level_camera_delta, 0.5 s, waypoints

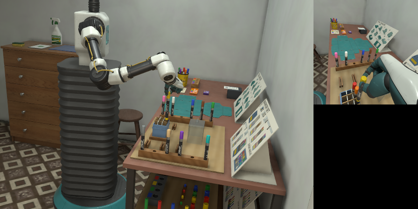R 96 464 1556, -21 87 44, 76 -14 63, 3, tips 16 34 124, 16 60 125, 7 45 63, -10 43 56, -22 42 51. Base. Camera 731, 2 32 95, 100 -7 0

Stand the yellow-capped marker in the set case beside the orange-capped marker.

R498507498500500500497t502516494i502486495m500500500r500499500l500500500
